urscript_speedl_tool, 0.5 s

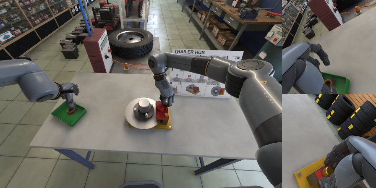R 136 517 403, -1 100 0, 44 0 -90, 26, tips 17 27 123, 25 69 125, 6 70 124, -13 40 66. L -320 444 350, 0 100 1, 29 1 -96, 29, tips 18 -16 108, 27 -78 109, 6 -44 75, -13 -40 66. Head -2 49. Camera 1481, 0 75 66, 100 0 0

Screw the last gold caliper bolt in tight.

speedl(in_tool([-0.005, 0.001, -0.010, 0.00, -0.01, -1.83]), a=5) # right
rq_move(192) # right
set_thumb([0.000, 0.000, 0.000]) # right
set_index([-0.001, -0.006, 0.002]) # right
set_middle([0.000, -0.008, 0.001]) # right
set_ring([0.000, 0.000, 0.000]) # right
speedl(in_tool([0.000, 0.000, 0.000, 0.00, 0.00, 0.00]), a=5) # left
rq_move(178) # left
set_thumb([0.000, 0.000, 0.000]) # left
set_index([0.000, 0.000, 0.000]) # left
set_middle([0.000, 0.000, 0.000]) # left
set_ring([0.000, 0.000, 0.000]) # left
set_head([0.00, 0.00])
